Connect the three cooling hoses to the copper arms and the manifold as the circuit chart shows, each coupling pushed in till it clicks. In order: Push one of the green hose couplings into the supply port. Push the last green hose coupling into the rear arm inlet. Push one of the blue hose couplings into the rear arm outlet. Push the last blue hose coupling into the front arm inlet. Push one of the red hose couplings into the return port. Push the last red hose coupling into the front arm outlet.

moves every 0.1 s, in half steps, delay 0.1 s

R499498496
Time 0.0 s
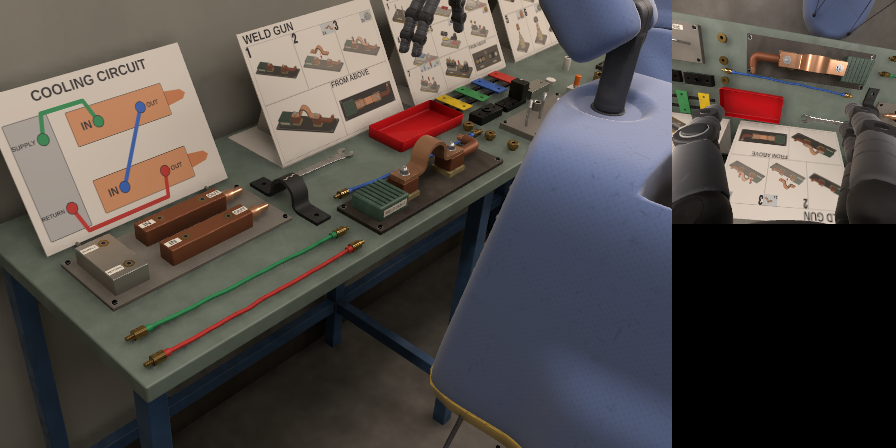C534 R558636633500600500436500423152t500408677i515590678m485590678e665529603

hold
hold
R502496498
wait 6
B499502501
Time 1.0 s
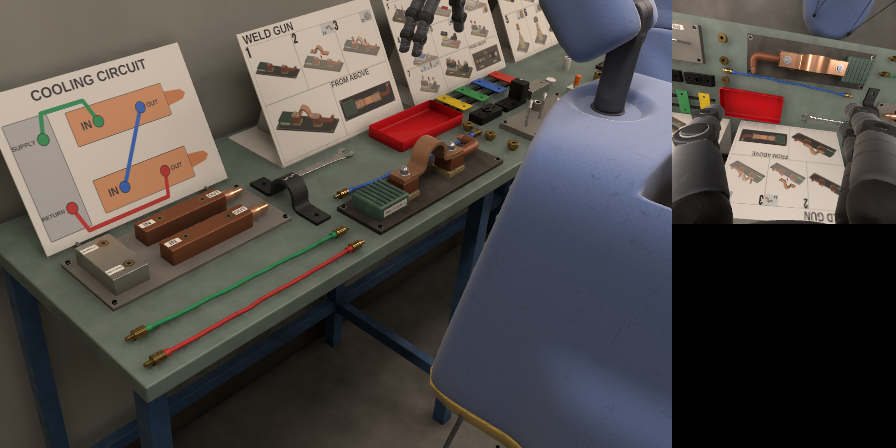C534 R558636633500600500436500423152t500408677i515590678m485590678e665529603

B497507504
B494514509
B491521513
B489527517
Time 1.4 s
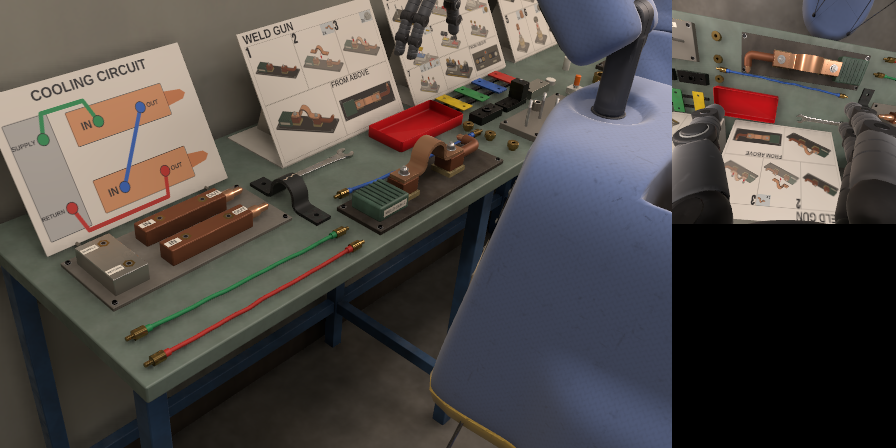C534 R554637628499600500438499422152t500408677i515590678m485590678e662529600

B486534521
B483540525
B480545528
B478550531
